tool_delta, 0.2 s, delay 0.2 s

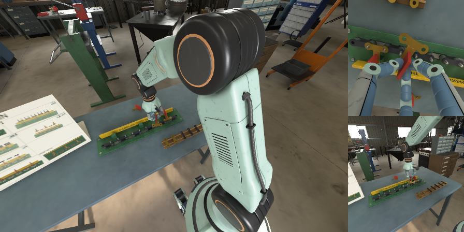R -108 530 405, 5 100 0, -99 5 -15, 2, tips 0 -13 147, 6 4 145, -6 4 145. Base. Head -28 52. Camera 643, 0 79 62, 100 0 0

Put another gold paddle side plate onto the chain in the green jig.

R492592506501501467498t500514493i492488493m507490494
